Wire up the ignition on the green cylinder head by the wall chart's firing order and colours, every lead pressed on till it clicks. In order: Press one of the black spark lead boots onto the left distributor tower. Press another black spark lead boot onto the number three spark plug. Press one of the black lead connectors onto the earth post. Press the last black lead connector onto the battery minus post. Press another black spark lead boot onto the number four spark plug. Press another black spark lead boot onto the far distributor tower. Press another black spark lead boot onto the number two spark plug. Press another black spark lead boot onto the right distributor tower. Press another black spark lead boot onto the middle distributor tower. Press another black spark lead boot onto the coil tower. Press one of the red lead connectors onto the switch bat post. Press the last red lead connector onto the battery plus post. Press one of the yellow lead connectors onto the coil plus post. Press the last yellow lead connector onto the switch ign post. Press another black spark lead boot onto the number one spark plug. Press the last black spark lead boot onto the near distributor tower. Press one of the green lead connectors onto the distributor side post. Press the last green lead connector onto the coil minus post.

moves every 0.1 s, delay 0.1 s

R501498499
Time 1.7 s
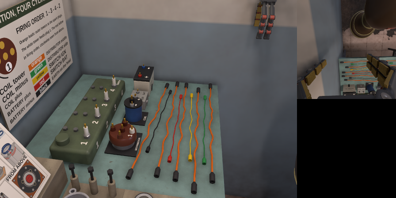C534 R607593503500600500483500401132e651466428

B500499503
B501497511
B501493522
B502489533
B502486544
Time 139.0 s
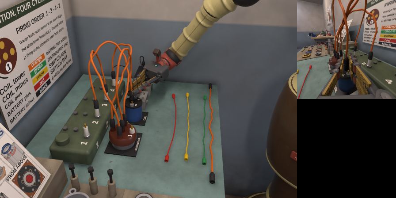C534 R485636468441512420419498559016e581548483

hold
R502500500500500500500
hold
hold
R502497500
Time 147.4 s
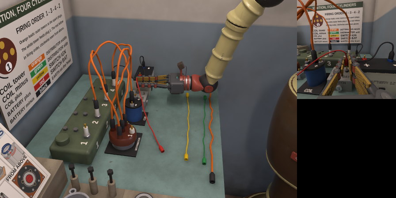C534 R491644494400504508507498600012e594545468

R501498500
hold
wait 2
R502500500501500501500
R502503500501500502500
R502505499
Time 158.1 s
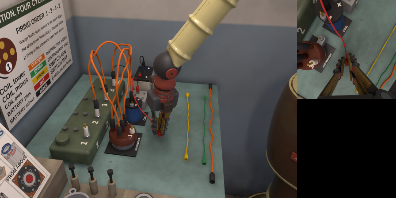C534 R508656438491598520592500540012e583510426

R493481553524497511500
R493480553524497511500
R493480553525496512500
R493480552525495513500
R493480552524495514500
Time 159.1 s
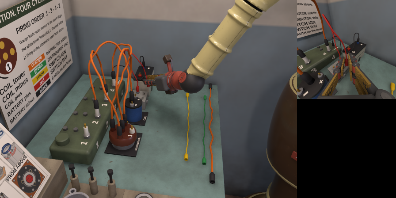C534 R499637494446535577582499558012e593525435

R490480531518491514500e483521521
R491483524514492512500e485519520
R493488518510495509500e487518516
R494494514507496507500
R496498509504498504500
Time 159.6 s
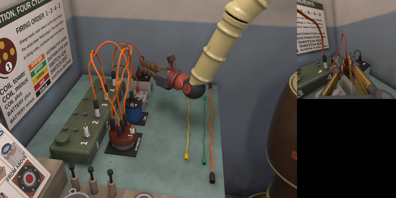C534 R494631506434508575575499566012e588532443

R498501505
R500501502
R500499501
hold
hold
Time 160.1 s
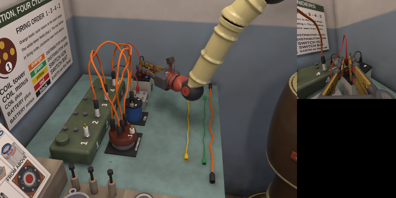C534 R492632508433505574574500567012e586536445

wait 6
R502501500
R502504500500500499500
R502505500
R501503499
R502503499499500500500
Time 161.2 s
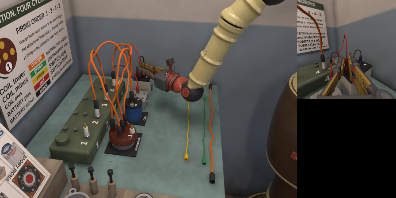C534 R492635508433505574574499567012e585538445

R502504500
R503505499
R503507499499500499500
R504509499499500498500
R504510499498500498500
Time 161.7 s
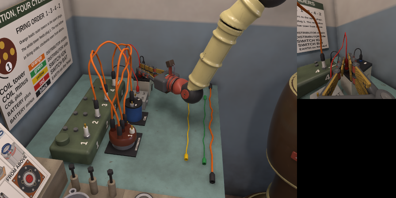C534 R492636508433505574574500567012e585539446

R504510499
hold
R503502499
R502500499500500499500
R502498500501500500500
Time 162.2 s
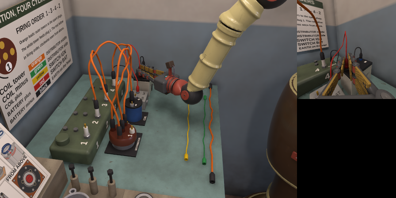C534 R492637508433506574574500567012e584539446

R502497500
R501496500
hold
hold
R502498500
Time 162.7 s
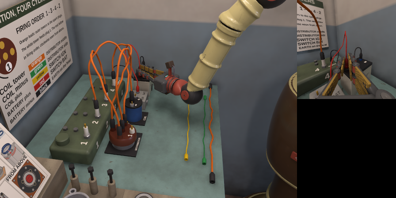C534 R492637508433506574574499567012e585539446

R502500500500500500510
R502500500500500500506
hold
hold
hold
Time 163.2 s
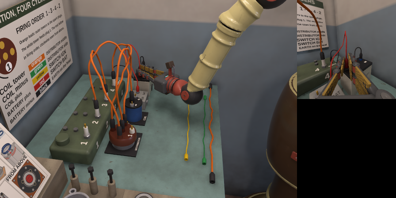C534 R492638508433506574574499567015e584540446

hold
R502497498
R505496495
R509495492
R514495491498503499500
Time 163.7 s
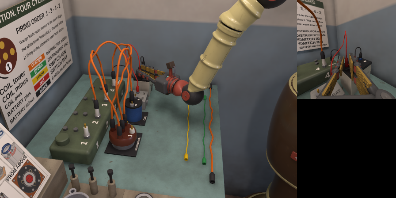C534 R493637507433506574574499567018e585539445

R518495493496507497500
R523494498493515495500
R530496503489524493500
R534499505483531492500
R538502505479536492504
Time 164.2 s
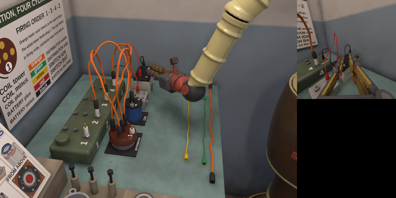C534 R505636506455521587589499546018e586530439

R539506503477539494500
R538511499476540497500
R535513496476541501500
R532513495477542504500
R528513494478543507500
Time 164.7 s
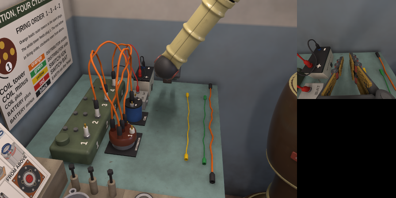C534 R524641506518558579597501478022e580520439

R524513493480543510500
R521511492483543512500
R519509492485544514500
R517507493488545515500
R514506495491545516500
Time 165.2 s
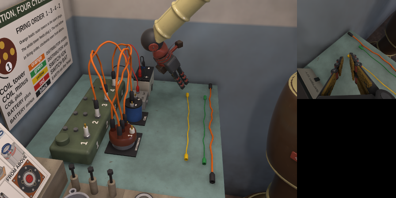C534 R535648502546584529553501415022e577519454

R511505495495545517500
R509504496497545517500
R508502497500545516500
R506501498502546514500
R505501499504546512500
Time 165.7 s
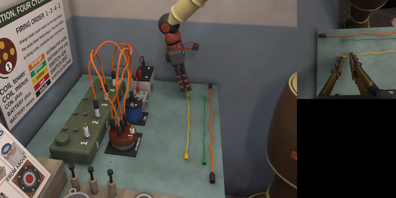C534 R540651500527596494475501403022e588514465

R504500500506546511500
R504499500507546509500
R504498501507546508500
R504499501507544505500
R505499502507541503500
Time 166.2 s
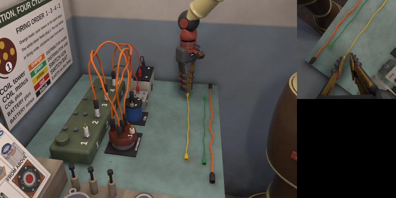C534 R541651500503600494411500455022e599506465

R504499502506535502500
R504500502505529501500
R503502501503521500500
R502503501502514500500
R502504501501508500500
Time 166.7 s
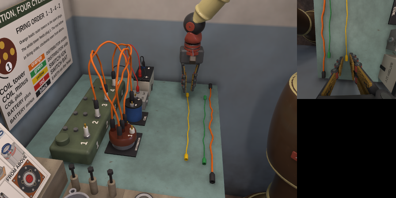C534 R543653501500600502400500507022e602504462

R501504500501503500500
R501503500
hold
hold
hold
R502505499
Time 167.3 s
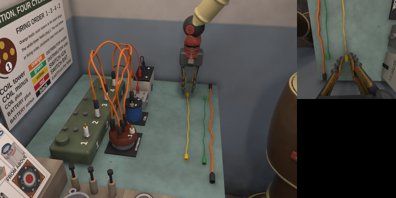C534 R543655501501600503401500512022e601506463

R502512500
R502516500
R500514501
R501510500
R502506499
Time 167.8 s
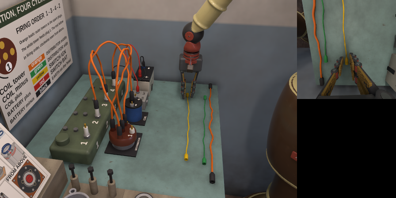C534 R543662501501600503401501512022e598510464

R502502499
hold
R501500500500500500486
hold
hold
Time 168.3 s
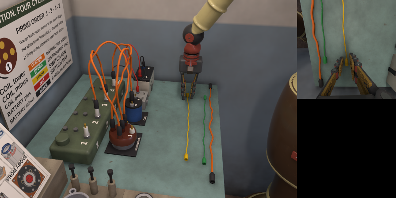C534 R543663501500600503401500512021e597511465

hold
hold
R503500499
hold
hold
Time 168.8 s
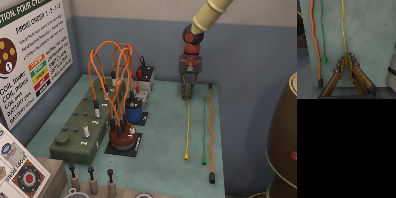C534 R543663501500600503401500512012e597511465

hold
hold
R502494499
R501490499499500500500
R496487496495503501500
R491489491490506501500
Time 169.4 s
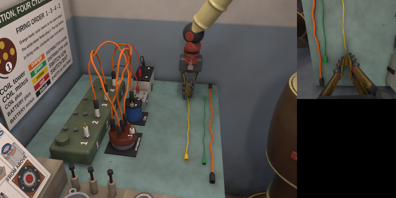C534 R543661501500600502401500512012e598510464

R483490485485510503500
R477491481480513505500
R473489479477514507500
R471486477475515508500
R469484476475515510500
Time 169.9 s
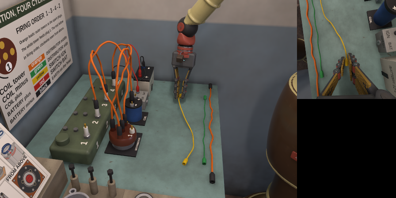C534 R531656492491595472405501532012e596512470

R468483477475515512500e496514518
R468482477476515513500
R468482478477515515500
R469482479477514516500
R469481481477513517500
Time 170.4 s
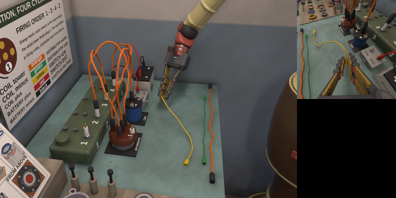C534 R514648479461572442417500556012e595518476

R470480485477512519500
R471480489478512520500
R473479494480511520500
R474479499482510519500
R479482502484508517500
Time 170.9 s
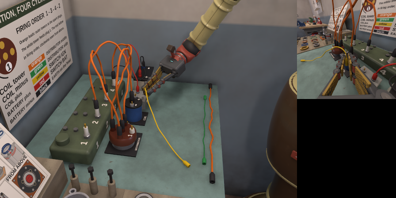C534 R498638473432530433430499571012e593531480

R483486503487506514500
R487491502491504511500
R490495500494503508500
R494499498
R497501497
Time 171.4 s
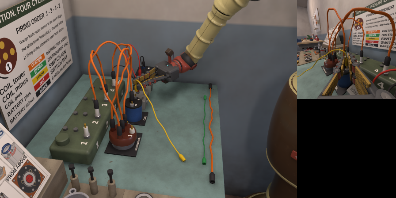C534 R490634474424504436436499577012e588543482

R499501498
hold
hold
hold
hold
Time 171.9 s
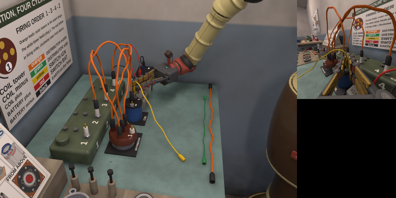C534 R489635474423504436436499577012e587545482

hold
hold
hold
hold
hold
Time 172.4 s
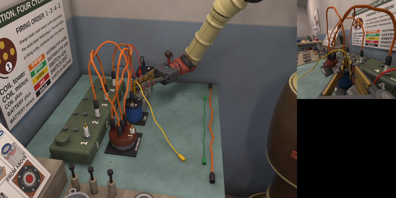C534 R489635473423504436436499577012e587545482

R501500500498500502500
R501501500498500504500
R502502500
R502501500
R502501500
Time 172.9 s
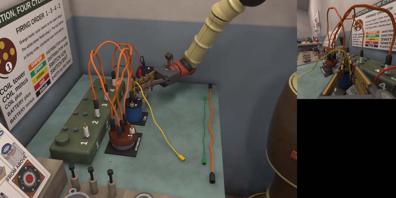C534 R489637474423500436436498577012e587548483

R501502499
R501503500
R502504500
R502505499500500499500
R503507499
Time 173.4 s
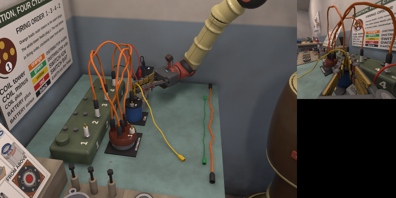C534 R489638474423499436436498577012e586550483

R503508499501500498500
R504510499
hold
hold
R503502499
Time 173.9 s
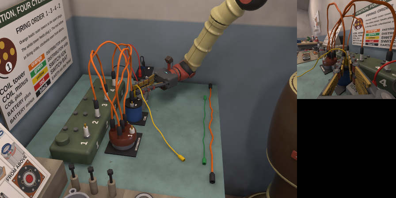C534 R489640474423500436436498577012e586551483

R502499499500500499500
R501497500499500500500
R501496500
hold
hold
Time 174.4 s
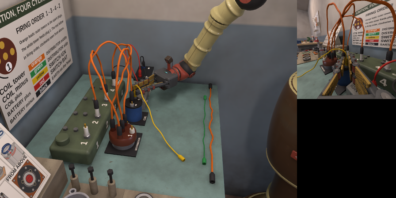C534 R489640474423500436436499577012e586551483

R501498500
R502500500500500501510
R502500500500500500506
hold
hold
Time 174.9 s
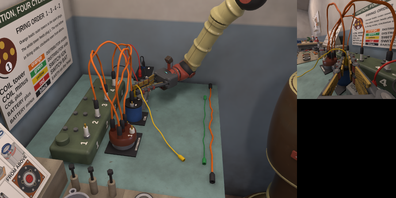C534 R489640474423500436436499577012e586551483

hold
hold
hold
R505495502
R510492505
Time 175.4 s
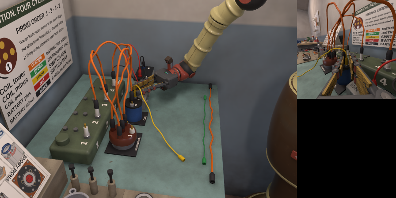C534 R489640474423500436436499577018e586551483

R515491505502500499500
R519493501504500496500
R526499490509495489500
R531504480514489484504
R533506475520479482500e506466489
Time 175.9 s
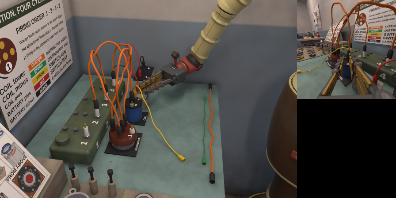C534 R499639473427514434433499574018e591542483

R532508474523469482500
R527508477525463485500
R523507479524460488500
R520506481524458492500
R518504482523457496500
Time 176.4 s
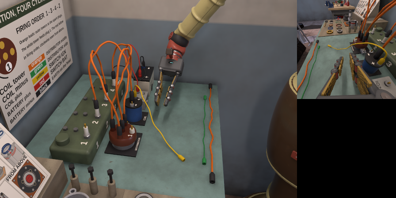C534 R513644460480558421403499524022e588527476

R517504482522457500500
R515503482520456503500
R513502482518455506500
R511503482516455508500
R510503483514454510500
